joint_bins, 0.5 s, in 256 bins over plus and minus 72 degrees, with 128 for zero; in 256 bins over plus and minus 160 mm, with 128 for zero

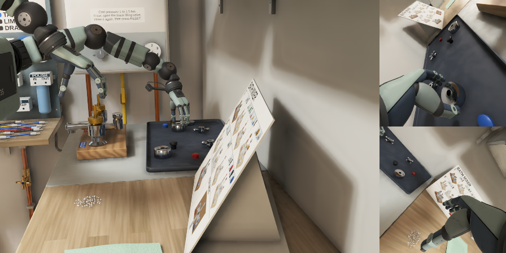R joints 158 51 61 137 73 -9 -7, 402 -209 248, 0 0 -100, 100 0 0, 81, tips 13 -10 103, 18 89 104, 3 90 105, -11 90 102. L joints 108 39 28 59 2 -47 -89, 612 324 38, 1 1 -100, -53 85 0, 61, tips 13 -3 104, 20 -76 106, 5 -76 105, -9 -34 55. Torso joints 766. Base. Camera 663 -1212 433, -1 97 -26, 100 0 -2

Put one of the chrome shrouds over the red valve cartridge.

128 128 128 128 128 128 128 255 128 128 128 128 128 128 128 128 128 128 128 128 126 128 128 128 127 130 128 142 128 123 128 128 134 128 128 133 128 128 128 128 128 128 128 128
